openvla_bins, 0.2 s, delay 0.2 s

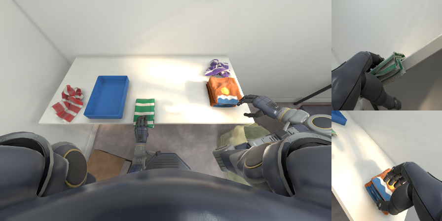R 391 -7 557, -19 15 97, -46 -89 5, 44, tips 15 17 124, 21 76 126, 4 77 126, -13 77 122, -27 79 109. L -129 86 731, -1 -50 86, 0 86 50, 90, tips 15 6 124, 20 -99 126, 3 -99 125, -13 -100 121, -28 -98 106. Base. Head 0 62. Camera 666, 0 -47 -88

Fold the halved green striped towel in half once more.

128 128 128 128 128 128 118 128 128 128 128 128 128 128 128 128 128 128 128 128 128 128 128 128 128 128 128 128 239 128 128 128 129 128 127 128 128 128 128 128 128 128 128 128 128 128 128 128 128
